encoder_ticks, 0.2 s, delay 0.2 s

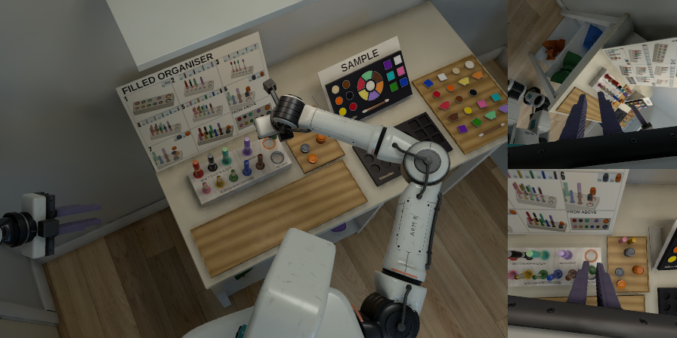R joints 110 36 -110 88 -88 72 -128, 592 -202 171, 31 -1 -95, -1 -100 1, 14. L joints 115 75 -103 96 129 -75 78, 478 291 261, 21 -62 -76, 80 -34 50, 23. Torso joints 336. Base. Camera 67 22 1284, 36 -11 -92, -31 -95 -1
3301,2458,802,3046,1049,2870,586,14,3357,2900,878,3135,3518,1198,2937,23,336,0,0,2048

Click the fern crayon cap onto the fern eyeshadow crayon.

3286,2336,825,3087,1038,2861,682,0,3357,2901,878,3136,3518,1199,2937,23,336,0,0,2048
